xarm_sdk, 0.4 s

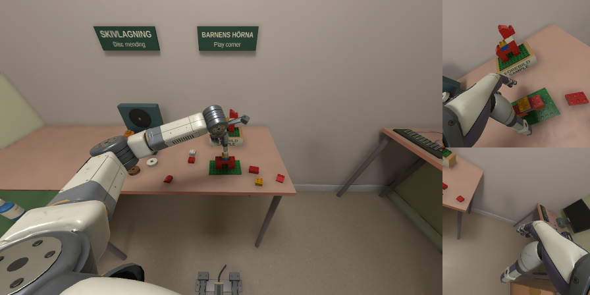R 400 -380 324, 0 0 -100, 100 0 0, 96, tips 15 -12 123, 21 106 124, 4 106 125, -13 107 122, -28 104 102. L 613 226 124, 0 -16 -99, -88 -47 8, 96, tips 15 12 123, 24 -104 125, 6 -106 125, -10 -40 66, -22 -39 60. Base. Head 23 39. Camera 129 34 555, 71 31 -63, 40 -92 0
right.set_servo_cartesian([400.4, -380.2, 323.5, 180.0, 0.0, 90.0])
right.set_gripper_position(850)
right.move_thumb(14.9, -12.0, 123.1)
right.move_index(21.1, 105.6, 124.2)
right.move_middle(3.9, 106.3, 125.3)
right.move_ring(-12.5, 106.7, 121.6)
right.move_little(-28.1, 104.4, 102.2)
left.set_servo_cartesian([613.5, 225.6, 124.4, 175.4, -8.3, -61.3])
left.set_gripper_position(850)
left.move_thumb(15.2, 12.0, 123.1)
left.move_index(23.7, -103.9, 124.9)
left.move_middle(6.4, -106.4, 125.3)
left.move_ring(-9.8, -40.0, 66.1)
left.move_little(-21.5, -39.3, 59.5)
base.move(0.0, 0.0, 0.0)
head.move(23.3, 39.1)

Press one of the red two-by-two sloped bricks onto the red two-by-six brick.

left.set_servo_cartesian([594.5, 247.9, 128.1, 176.0, -7.8, -62.9])
left.set_gripper_position(587)
left.move_thumb(15.3, -8.7, 124.4)
left.move_index(23.6, -85.3, 125.6)
left.move_middle(6.5, -87.0, 125.3)
left.move_ring(-9.8, -40.0, 66.2)
left.move_little(-21.3, -39.4, 59.5)
base.move(-0.1, -0.1, 0.0)
